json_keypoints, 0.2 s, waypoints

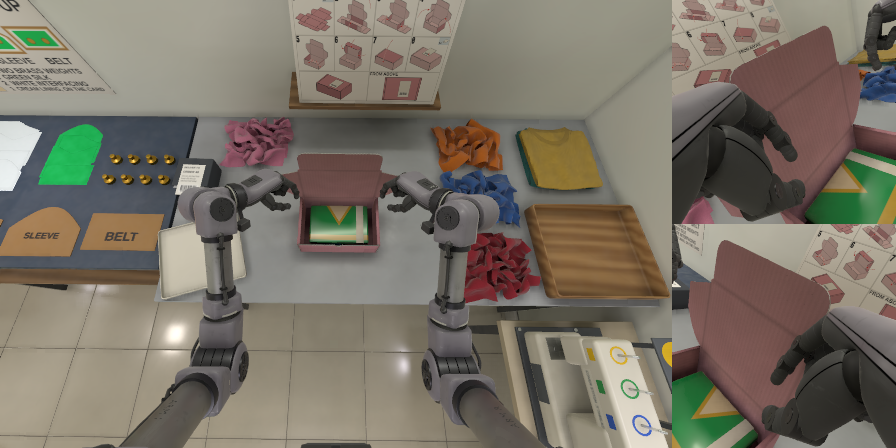R 529 -137 1021, 9 42 -90, 87 41 28, 10, tips 15 28 124, 22 62 125, 5 43 74, -11 40 66, -27 37 59. L 530 119 1022, 4 -45 -89, -80 52 -30, 8, tips 15 -29 124, 22 -61 125, 5 -44 73, -11 -40 65, -27 -38 59. Base. Head 0 69. Camera 216 0 1654, 36 0 -93, 0 -100 0
{"right": {"points": [518.8, -187.2, 1129.3, 516.2, -142.8, 1016.9, 542.6, -130.3, 1025.3], "thumb": [15.4, 27.5, 124.2], "index": [21.8, 62.3, 125.2], "middle": [5.0, 43.5, 73.9], "ring": [-11.3, 40.1, 65.7], "little": [-27.0, 37.4, 58.9]}, "left": {"points": [525.0, 173.1, 1128.6, 518.4, 126.5, 1017.3, 541.1, 111.6, 1025.9], "thumb": [15.4, -29.2, 123.8], "index": [21.7, -61.5, 124.8], "middle": [5.0, -43.7, 73.4], "ring": [-11.3, -40.0, 65.2], "little": [-27.1, -37.6, 58.7]}, "base": [0.0, 0.0, 0.000], "head": [0.000, 1.200]}

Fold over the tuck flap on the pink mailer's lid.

{"right": {"points": [515.3, -198.1, 1138.8, 518.5, -147.8, 1029.2, 540.5, -140.8, 1035.7], "thumb": [15.3, 30.8, 123.5], "index": [21.8, 61.2, 124.6], "middle": [5.0, 43.1, 73.1], "ring": [-11.3, 40.2, 65.3], "little": [-27.1, 37.3, 58.6]}, "left": {"points": [521.4, 184.5, 1138.1, 518.2, 133.6, 1028.5, 543.7, 122.3, 1036.9], "thumb": [15.4, -28.2, 124.2], "index": [22.0, -63.2, 125.0], "middle": [5.0, -42.7, 74.2], "ring": [-11.5, -40.2, 65.5]}, "base": [0.0, -0.1, 0.000], "head": [-0.002, 1.200]}
